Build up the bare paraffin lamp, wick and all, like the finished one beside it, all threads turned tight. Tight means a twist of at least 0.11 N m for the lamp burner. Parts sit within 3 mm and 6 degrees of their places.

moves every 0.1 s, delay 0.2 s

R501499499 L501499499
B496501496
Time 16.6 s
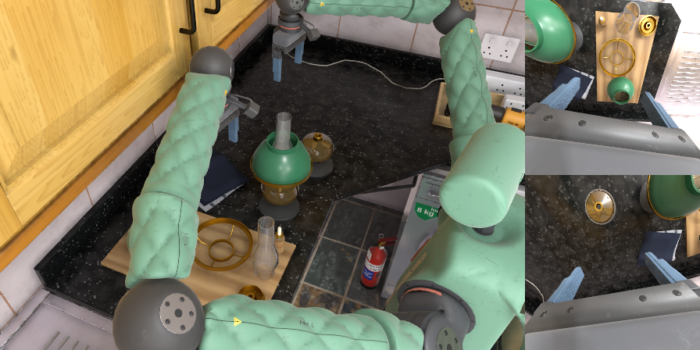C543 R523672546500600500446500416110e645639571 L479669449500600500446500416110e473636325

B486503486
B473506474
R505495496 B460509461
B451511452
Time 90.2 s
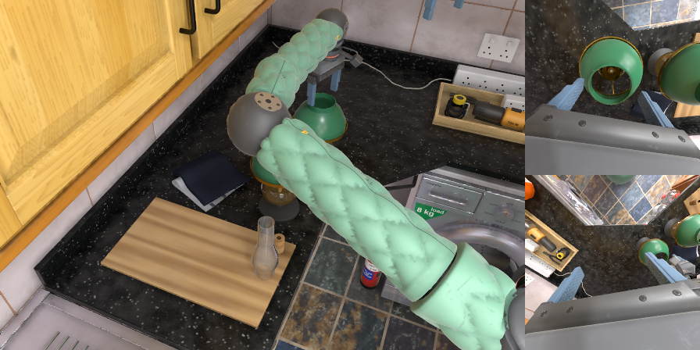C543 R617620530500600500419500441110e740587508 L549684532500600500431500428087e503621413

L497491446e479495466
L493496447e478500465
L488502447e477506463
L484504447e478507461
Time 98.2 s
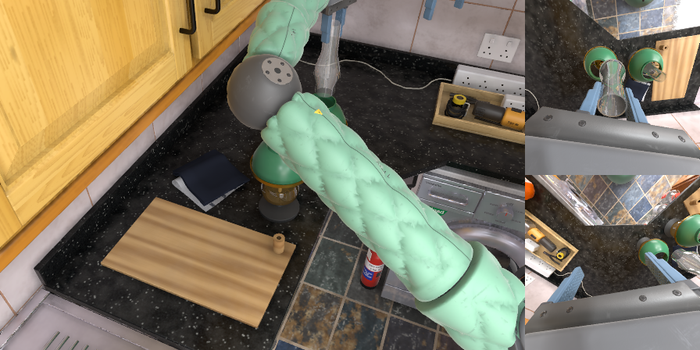C543 R617620530500600500419500441110e740587509 L548634522501600499430500429040e507597403

L499527509
L499524501
L499513497
hold
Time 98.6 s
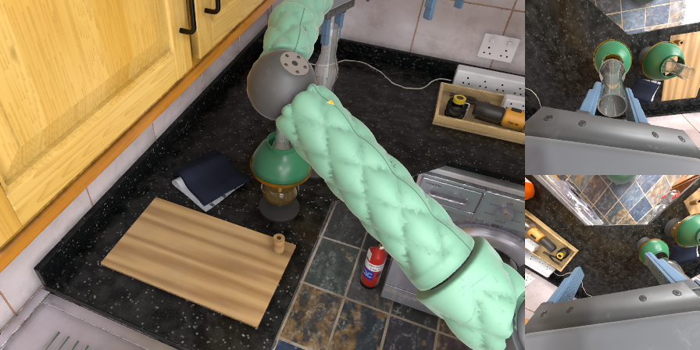C543 R617620530500600500419500441110e740587508 L549644535500600499430500429040e512602413

hold
L501499499
hold
hold
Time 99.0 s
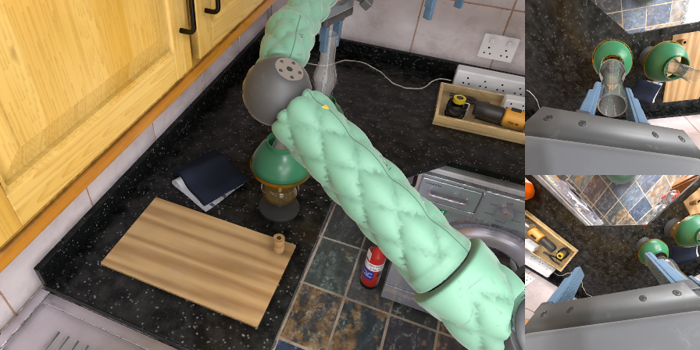C543 R617620530500600500419500441110e740587508 L549648535500600500430500429040e512604413

L498498497
L497498496
L498498496
hold
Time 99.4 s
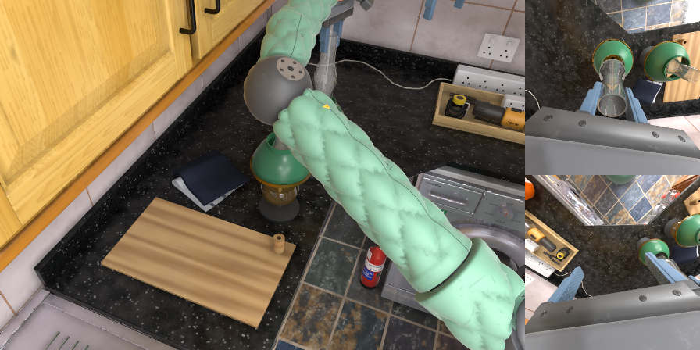C543 R617620530500600500419500441110e740587509 L549648535500600500430500429040e511604413

hold
L501499499
L500504499
L500510499
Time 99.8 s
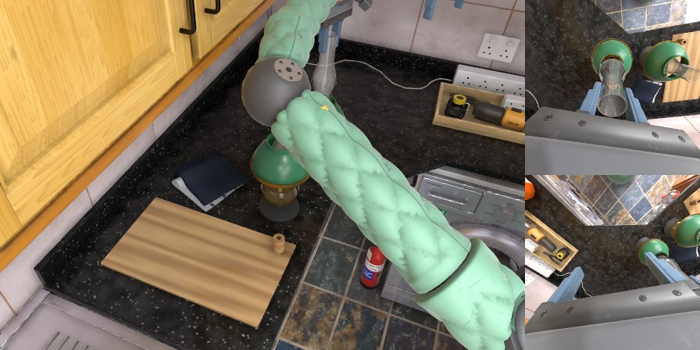C543 R617620530500600500419500441110e740587509 L549648534500600500430500429040e511604412

L499512498
L499513498
L500517498
L500521498
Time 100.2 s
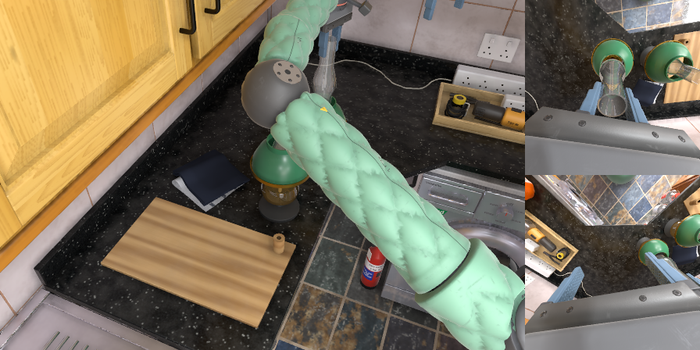C543 R617620530500600500419500441110e740587509 L549652535500600500430500429040e510606413

L500524498e501514508
L500525498
L500524498
L499524498
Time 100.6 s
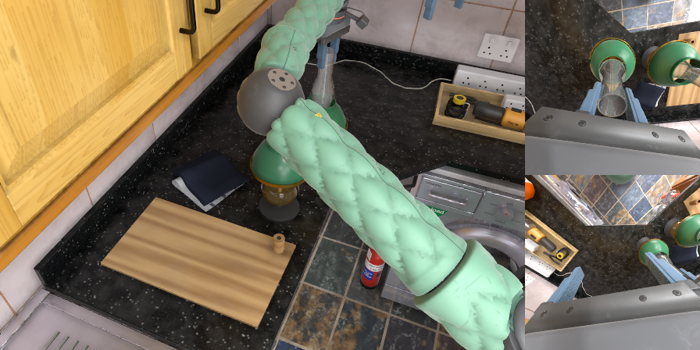C543 R617620530500600500419500441110e740587508 L549662535500600500430500429040e509610413

L499520498
L500515498
L500508498
hold
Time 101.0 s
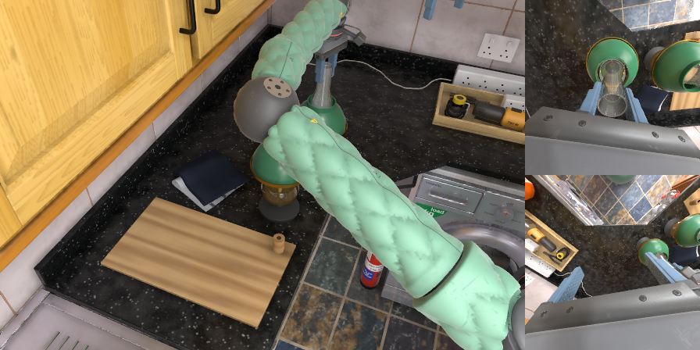C543 R617620530500600500419500441110e740587508 L549671535500600500430500429040e507615414

hold
hold
hold
L500497498
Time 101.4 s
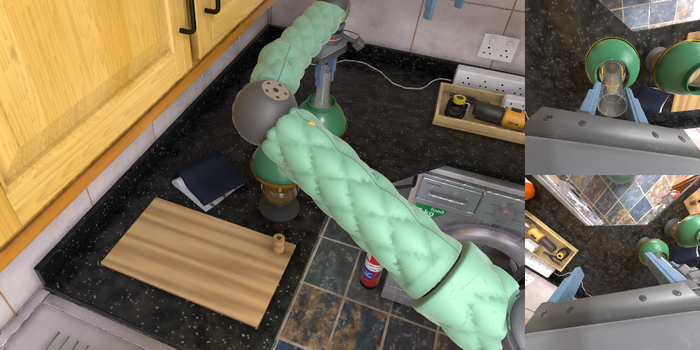C543 R617620530500600500419500441110e740587508 L549675535500600500430500429040e506616414

L501497498
hold
hold
hold
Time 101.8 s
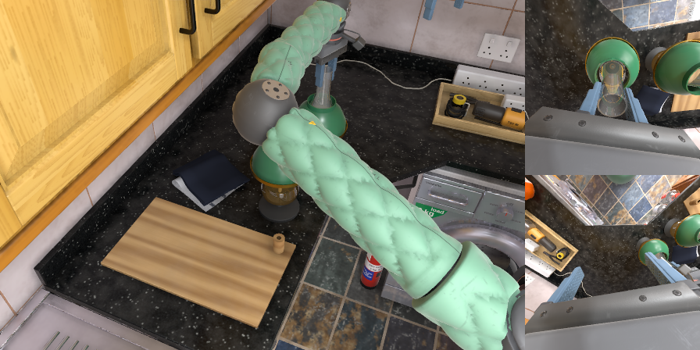C543 R617620530500600500419500441110e740587508 L549674535500600500430500429040e506616414

L499500498
L498501498
L499504498
L500507498
L500508498
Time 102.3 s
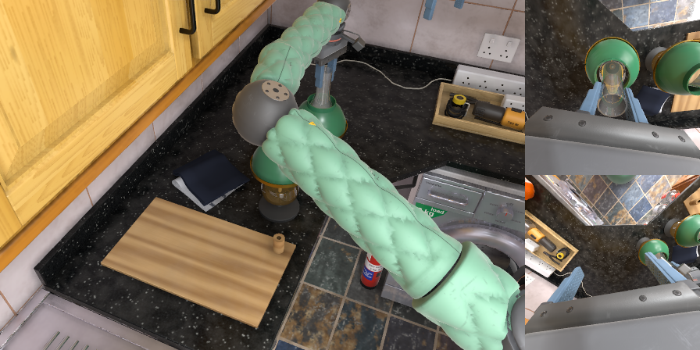C543 R617620530500600500419500441110e740587508 L549675535500600500430500429040e506616414

L499508498
L500508498
L500506498
L500503498
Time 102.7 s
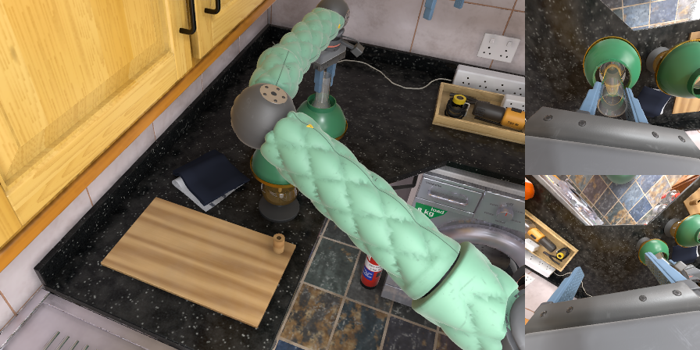C543 R617620530500600500419500441110e740587508 L549679535500600500430500429040e506618414

hold
hold
L500498498500500500518
hold
hold
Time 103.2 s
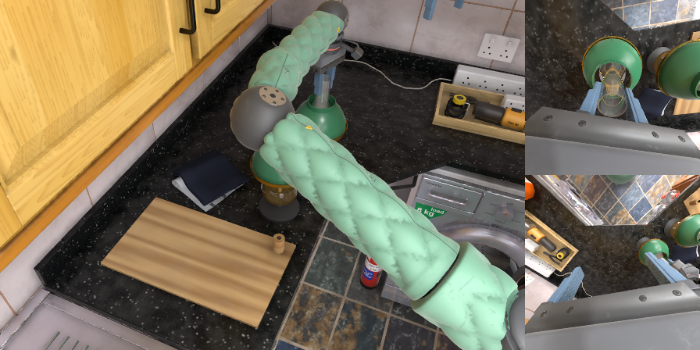C543 R617620530500600500419500441110e740587508 L549681535500600500430500429040e505619414

hold
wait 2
L500487498
L500474498e508492506
L501464498e510487505
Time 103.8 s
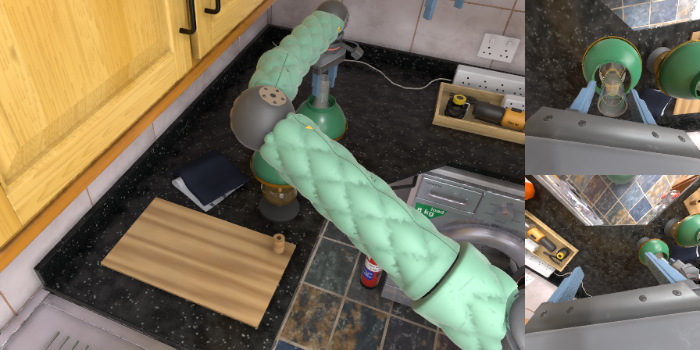C543 R617620530500600500419500441110e740587508 L549681535500600500430500429058e505619414

L501461497
L505465491
L509472484
L514482474
